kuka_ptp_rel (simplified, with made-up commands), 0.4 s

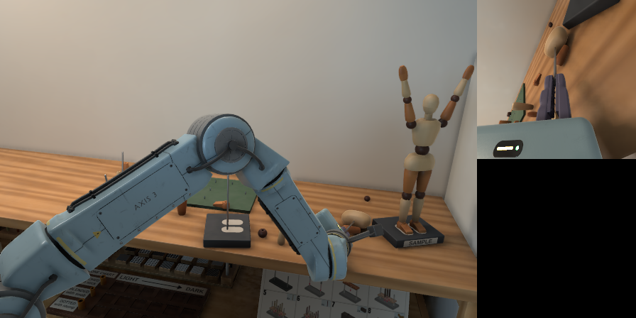R joints 42 57 -16 92 114 73 57, 586 -489 45, 95 -22 -22, -31 -66 -68, 3. Torso joints 414. Camera -297 -430 541, 91 22 -34, 24 -97 2

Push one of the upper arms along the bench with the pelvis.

PTP_REL {A1 -1.53, A2 -2.45, A3 -0.42, A4 7.27, A5 7.21, A6 0.75, A7 -5.22}
GRIP(0.0)
